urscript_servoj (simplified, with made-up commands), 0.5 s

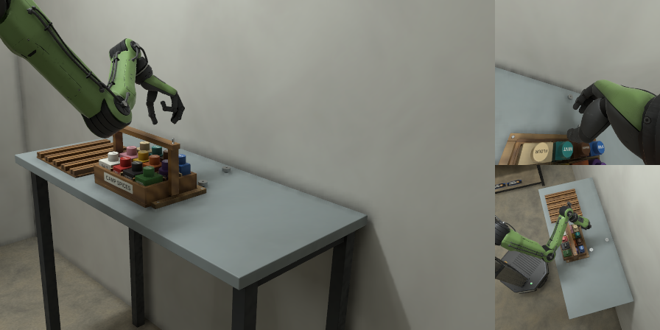R joints 13 35 108 -105 60, 476 -425 181, -3 -4 -100, 43 -90 2, 41, tips 15 19 125, 24 75 125, 7 75 125, -10 40 66. Torso joints 845. Base. Camera -1032 -786 557, 95 7 -32, 8 -100 4
servoj([0.2293, 0.6099, 1.8846, -1.8280, 1.0541])
rq_move(146)
set_thumb([0.015, 0.019, 0.125])
set_index([0.024, 0.075, 0.125])
set_middle([0.007, 0.075, 0.125])
set_ring([-0.010, 0.040, 0.066])
set_torso([0.845])
set_base([0.000, 0.000, 0.0000])

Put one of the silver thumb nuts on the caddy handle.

servoj([0.1577, 0.7042, 1.6650, -1.7542, 1.3814])
set_middle([0.006, 0.074, 0.125])
set_ring([-0.010, 0.040, 0.065])
